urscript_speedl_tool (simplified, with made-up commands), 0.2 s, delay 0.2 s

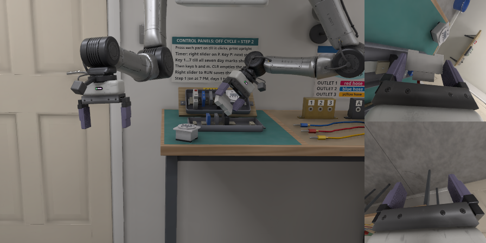R -185 237 949, 7 99 -10, -98 9 17, 94. L 170 259 1412, -61 74 -30, -68 -68 -29, 79. Base. Camera 377, 0 24 97, 100 -2 0

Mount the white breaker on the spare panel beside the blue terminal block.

right: speedl(in_tool([0.000, 0.000, 0.000, 0.00, 0.00, 0.00]), a=5)
right: rq_move(0)
left: speedl(in_tool([-0.100, 0.008, 0.027, 0.17, -0.19, -1.19]), a=5)
left: rq_move(69)
set_base([0.000, 0.000, 0.00])
